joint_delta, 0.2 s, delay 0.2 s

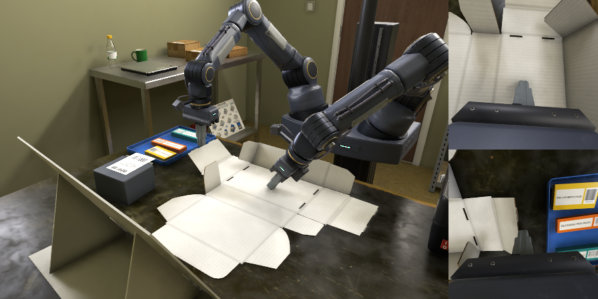R joints 4 44 2 74 -25 63 6, 570 -266 68, 0 -1 -100, 3 -100 1, 0. L joints 5 60 21 73 -8 47 -79, 582 12 18, 1 -53 -85, -100 0 -1, 0. Torso joints 540. Base. Camera 1313 444 515, -70 -58 -42, -63 77 -1

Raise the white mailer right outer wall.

R544535498504504443468500 L499507498501499499500500 B500500500
